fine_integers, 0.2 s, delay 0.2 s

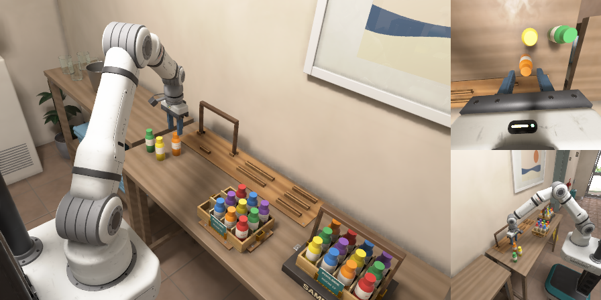R 537 347 117, 1 0 -100, -2 100 0, 46. Base. Camera -86 -542 793, 58 57 -58, 73 -69 6
53736,34692,11673,-238,31352,73,4598,0,0,0

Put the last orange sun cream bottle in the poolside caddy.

53852,34610,8954,-223,31356,95,4598,-1,-5,0
